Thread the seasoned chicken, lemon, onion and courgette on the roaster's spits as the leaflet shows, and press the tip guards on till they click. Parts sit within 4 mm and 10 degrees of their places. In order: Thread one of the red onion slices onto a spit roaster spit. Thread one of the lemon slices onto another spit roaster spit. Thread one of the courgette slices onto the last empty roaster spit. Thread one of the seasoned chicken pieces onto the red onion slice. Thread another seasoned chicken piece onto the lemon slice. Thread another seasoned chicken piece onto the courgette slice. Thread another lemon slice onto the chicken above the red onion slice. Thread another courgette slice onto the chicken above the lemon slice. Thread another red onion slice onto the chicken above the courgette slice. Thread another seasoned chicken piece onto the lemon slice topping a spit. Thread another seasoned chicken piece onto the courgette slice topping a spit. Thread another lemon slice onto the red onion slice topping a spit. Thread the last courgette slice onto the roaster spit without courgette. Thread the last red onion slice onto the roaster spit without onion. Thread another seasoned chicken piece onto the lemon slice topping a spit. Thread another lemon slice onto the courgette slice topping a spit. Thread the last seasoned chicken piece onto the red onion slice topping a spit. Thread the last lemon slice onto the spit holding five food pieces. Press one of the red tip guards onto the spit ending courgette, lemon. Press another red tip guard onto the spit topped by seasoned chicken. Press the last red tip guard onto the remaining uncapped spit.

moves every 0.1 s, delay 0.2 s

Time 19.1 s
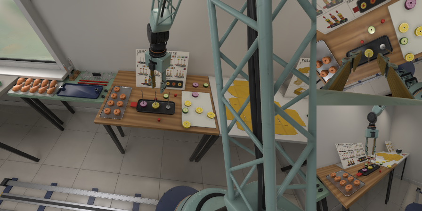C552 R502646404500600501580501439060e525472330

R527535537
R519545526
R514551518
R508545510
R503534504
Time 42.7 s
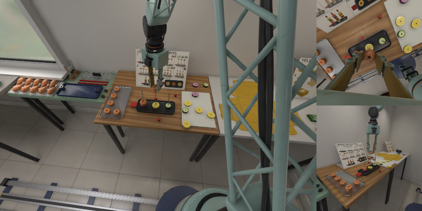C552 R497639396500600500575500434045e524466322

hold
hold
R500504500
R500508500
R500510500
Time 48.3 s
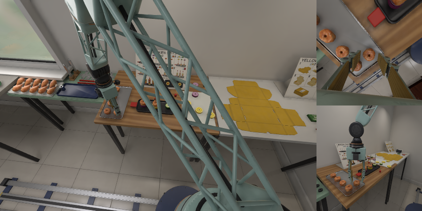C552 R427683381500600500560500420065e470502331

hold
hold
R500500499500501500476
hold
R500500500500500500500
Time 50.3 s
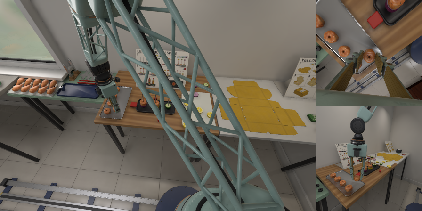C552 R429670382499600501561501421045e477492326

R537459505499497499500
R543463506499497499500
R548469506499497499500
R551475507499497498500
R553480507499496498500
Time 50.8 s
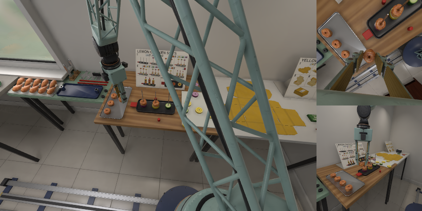C552 R446650384498600501565502424045e491478321

R554484508499496498500
R556486507499497498500
R557489508499497498500
R557491507500497498500
R557492508500497498500
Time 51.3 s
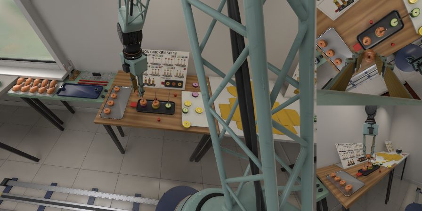C552 R473641388498600500569501428045e510468319

R557492507500497498500
R557493508500497498500
R556496507500497498500
R553498507
R542503506500499498500
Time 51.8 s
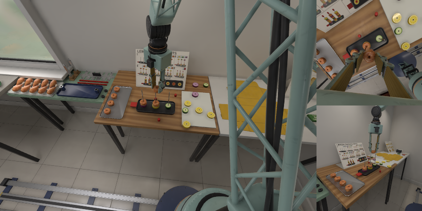C552 R505636392498600500574502433045e530462319

R529505504499499497500
R517507502500499497500
R509507501
R504506500
R502503500
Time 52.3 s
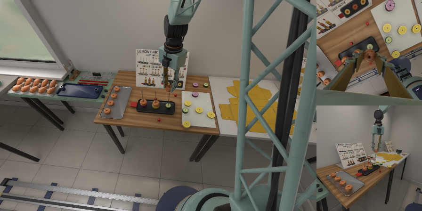C552 R519638394499600500575500434045e537463321

hold
R500500501
hold
hold
R500505500
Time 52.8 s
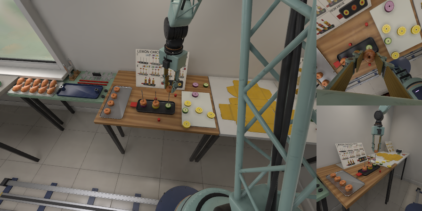C552 R520639394500600500575500434045e536463321

R500509500
R500511500
R500510500
R500512500
R500516500
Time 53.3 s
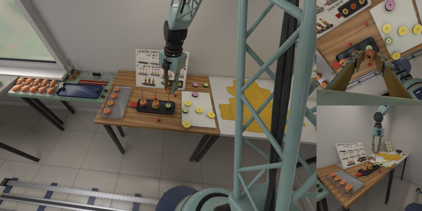C552 R520643394500600500575500434045e536465324

R500527500
R500538500
R500548500
R500549499
R500545500
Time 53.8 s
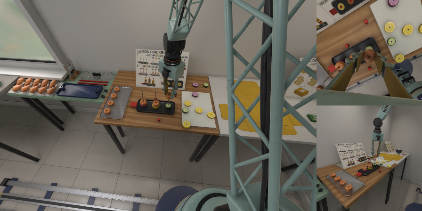C552 R520657394500600499575499434045e534471332

R500537500
R500524500
R500515500501500500520
R500507500
hold
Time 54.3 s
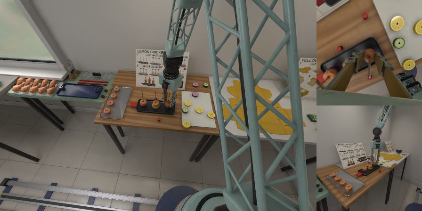C552 R520676394500600500575500434045e531484346

R500500499
hold
R500500500
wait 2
R500489500
R500476500
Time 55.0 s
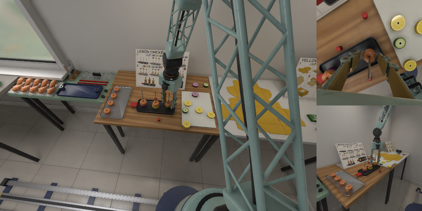C552 R520677394500600500575500434065e530485347

R500460500
R500453500
R500449500
R504451501499500500505
R520470505
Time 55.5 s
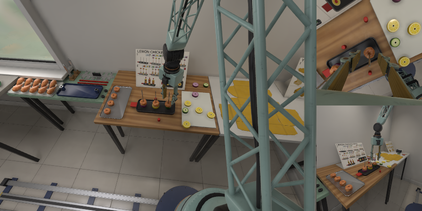C552 R520660394500600501575500434065e534472333

R537493509
R546513512
R546522511
R544526510
R543529510
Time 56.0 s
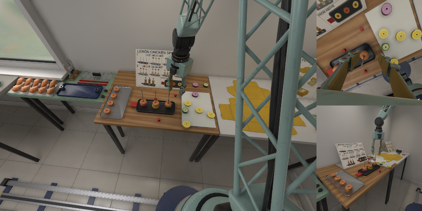C552 R534653398499600500575500434070e545471334

R541530510
R536531509
R527527507
R516521504
R508514501
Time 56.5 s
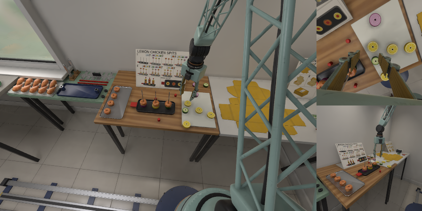C552 R555668403499600499575500434070e557482346

R503510501
R501505500
hold
hold
R500510500
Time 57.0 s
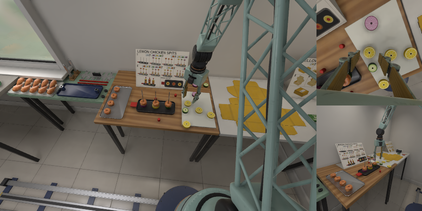C552 R558674404500600500575500434071e558485349

R500520500
R500527500
R500524500
R500518500
R500513500
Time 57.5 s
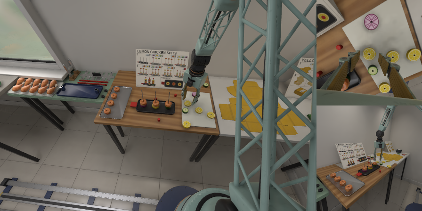C552 R558680404500600500575500434070e558489353

hold
R500502500
hold
R500500500500500500477
hold
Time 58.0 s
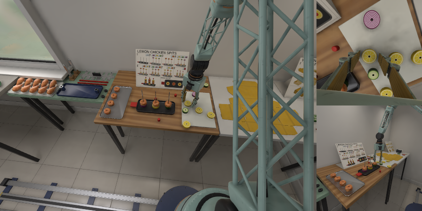C552 R558686404500600500575500434070e558493357

hold
hold
hold
hold
hold
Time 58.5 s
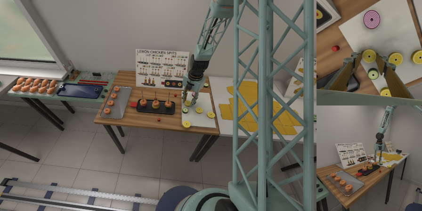C552 R558686404500600500575500434052e558493357

hold
R500488500500500500495
R499474500
R497458499
R493451500
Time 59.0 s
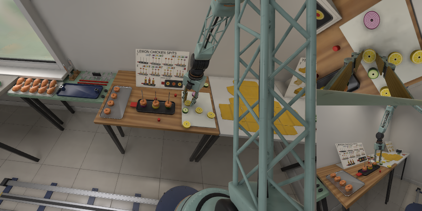C552 R558683404500600500575500434051e558492356

R488447500
R482448500
R474453499
R466457499
R459464498
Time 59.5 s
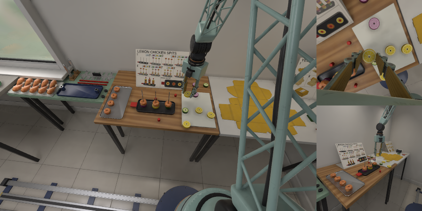C552 R550655403500600501575500434050e553473337

R455470498
R450477498
R447482498
R445488498
R445492498
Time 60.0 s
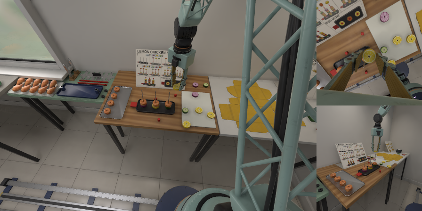C552 R529641402501600501575499434050e542466327

R445495497
R444496497
R444497497
R444499497
R446502498
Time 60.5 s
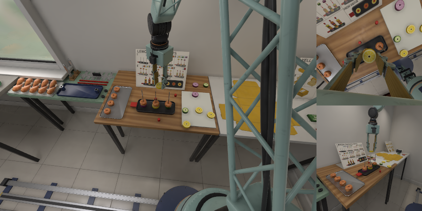C552 R501637400502600500575499434050e527466324

R450505498
R462507498
R474508498
R486507500
R493507501
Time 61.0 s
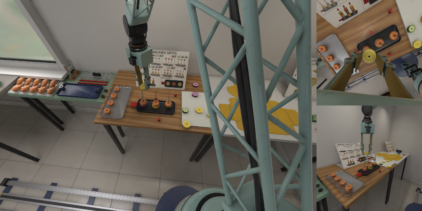C552 R476639399502600500575499434050e512471324

R498505500
R499503500
hold
R500501500
hold
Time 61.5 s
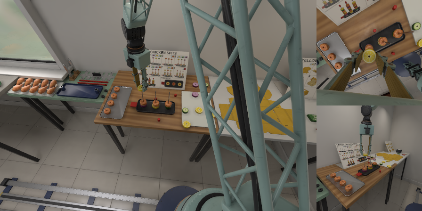C552 R474641399500600500575500434050e511472325

hold
R500504500
R499508500
R499511500
R500511500
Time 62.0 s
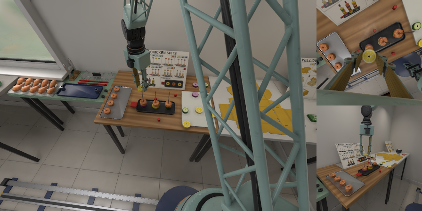C552 R474643399500600500575500434050e510473326

R500515500
R500522500
R500535500
R500545500
R500547500
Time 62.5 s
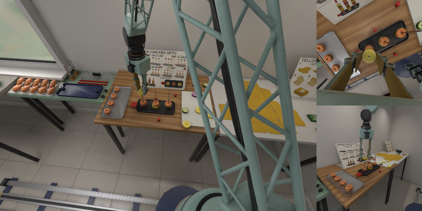C552 R474651399500600500575499434050e509477329

R500540499
R501527499
R500517500501500501520
R500507500
R500503500
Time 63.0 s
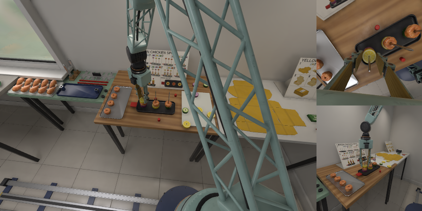C552 R474672399500600500575500434052e503489341

hold
hold
hold
R500487500
R500472500
R500456500
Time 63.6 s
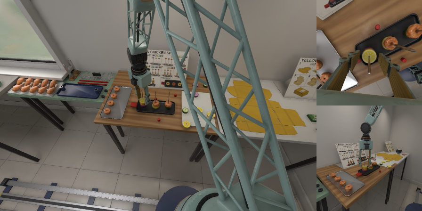C552 R474673399500600500575500434071e503489341

R500449500500500500490
R500444500
R503444499
R517454498
R535467494
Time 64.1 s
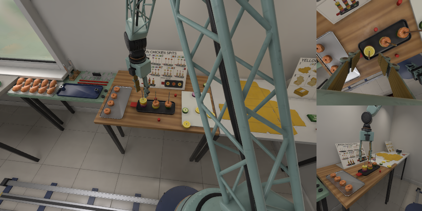C552 R474651399499600501575501434062e509476329

R549481492
R554491491
R556498491
R557502491
R557504491499500498500
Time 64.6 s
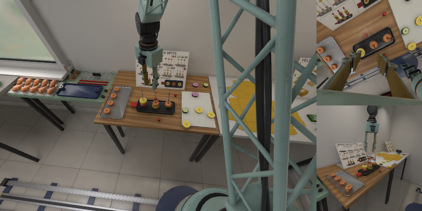C552 R492635396499600501575502434061e523465320

R557506490
R556510490
R555514490
R552520491
R549526492
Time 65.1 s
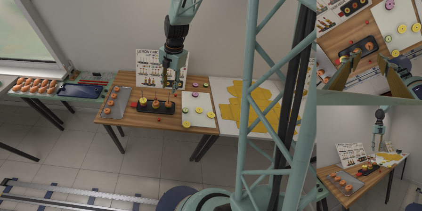C552 R521638391498600500575502434061e538461319

R544535493
R537542494
R528548496
R520550496
R511543497
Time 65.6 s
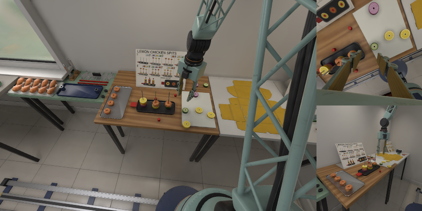C552 R545653388498600500575501434061e551466328

R505532499
R502520499
R501513500
R500506499
hold
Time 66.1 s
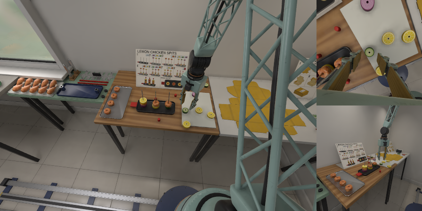C552 R551672387499600499575500434061e553478342

R500500500
hold
R500502500
R500510500
R500519500
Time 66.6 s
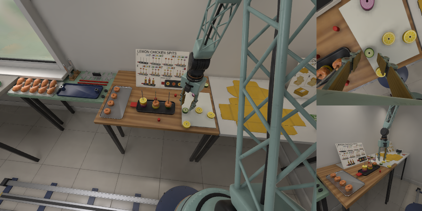C552 R551673387500600500575500434061e553479343

R500524501
R500524500
R500519500
R500513500
R500505500
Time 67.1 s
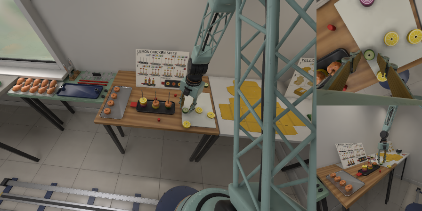C552 R551682387500600500575500434061e553486350

hold
hold
R500500500500500500477
R500500500
hold
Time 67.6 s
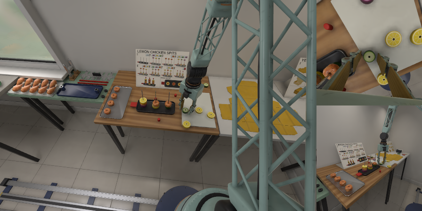C552 R551686387500600500575500434061e553488353

hold
hold
hold
hold
R500500500500500500495
hold
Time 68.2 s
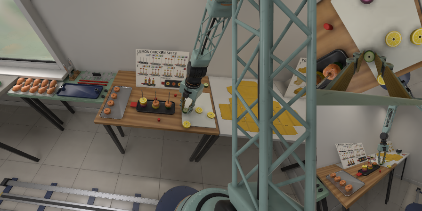C552 R551686387500600500575500434042e552488353

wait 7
R500488500
R500474500
R498459500
R496452501
R492448501
R488447502
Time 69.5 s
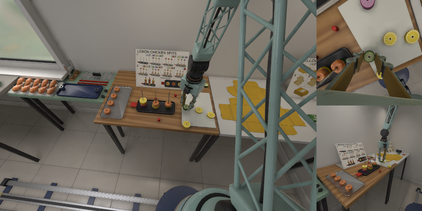C552 R551674387500600501575500434042e553481345

R481450504
R475453505
R467459507
R460466508
R454475510
